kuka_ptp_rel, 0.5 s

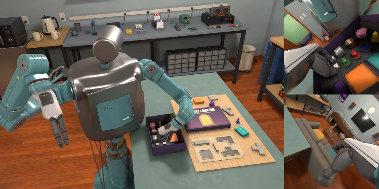R joints 114 45 -50 92 76 -115 38, 489 -287 474, 0 0 -100, 100 0 0, 96, tips 15 -12 123, 21 106 124, 4 106 125. L joints 20 41 -19 119 84 -98 -63, 319 196 35, -4 -2 -100, 31 95 -3, 13, tips 15 -27 124, 15 -67 126, 7 -43 73. Torso joints 307. Base. Camera 1099 -266 958, -76 34 -56, 44 89 -6

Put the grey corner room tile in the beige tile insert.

R: PTP_REL {A1 -0.11, A2 0.05, A3 -0.02, A4 0.09, A5 0.00, A6 0.07, A7 0.03}
L: PTP_REL {A1 11.34, A2 6.19, A3 -2.46, A4 5.21, A5 11.78, A6 0.13, A7 10.81}
L: GRIP(12.9)
L: SET_middle({middle_x -1.0, middle_y -0.6, middle_z 0.5})
